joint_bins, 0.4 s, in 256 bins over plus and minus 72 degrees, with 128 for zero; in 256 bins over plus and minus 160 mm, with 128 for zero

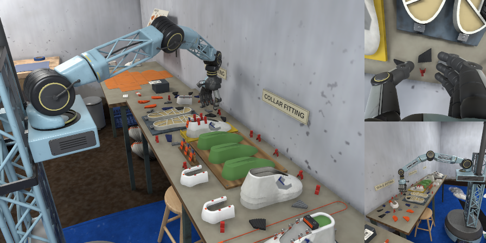R joints -10 71 27 52 -29 62 -59, 898 323 78, 0 0 -100, -4 100 0, 55, tips 0 -40 176, 30 38 178, 0 38 178, -30 38 178. Torso joints 625. Base. Camera 66 -983 717, 39 81 -44, 89 -45 -3

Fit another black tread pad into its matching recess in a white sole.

127 131 127 127 128 126 128 93 128 128 128 128 128 128 128 128 128 128 128 128 128 128 128 128
